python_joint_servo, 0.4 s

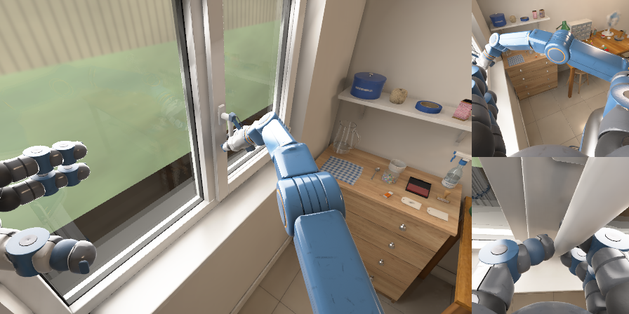R joints -13 67 -33 38 60 43 15, 797 -64 1327, 64 50 -58, 67 -73 11, 4, tips 0 -7 109, 19 17 118, -19 22 117. L joints -57 -50 -29 126 13 49 39, 260 135 1611, 38 -90 -20, -92 -39 0, 115, tips 0 72 116, 15 -71 117, -15 -71 117. Torso joints 438. Camera 72 -14 1789, 81 -8 -59, -10 -100 0
right.servo_j([-0.229, 1.178, -0.572, 0.659, 1.044, 0.759, 0.261])
right.gripper.move(0.004)
right.move_thumb(0.000, -0.007, 0.109)
right.move_index(0.019, 0.017, 0.118)
right.move_middle(-0.019, 0.022, 0.117)
left.servo_j([-1.001, -0.877, -0.514, 2.198, 0.232, 0.854, 0.687])
left.gripper.move(0.115)
left.move_thumb(0.000, 0.072, 0.116)
left.move_index(0.015, -0.071, 0.117)
left.move_middle(-0.015, -0.071, 0.117)
torso.move(0.438)

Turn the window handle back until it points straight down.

right.servo_j([-0.224, 1.211, -0.583, 0.603, 1.050, 0.778, 0.425])
right.gripper.move(0.000)
right.move_thumb(0.000, -0.001, 0.103)
right.move_index(0.015, -0.001, 0.106)
right.move_middle(-0.015, 0.001, 0.106)
left.servo_j([-1.000, -0.885, -0.519, 2.195, 0.230, 0.864, 0.684])
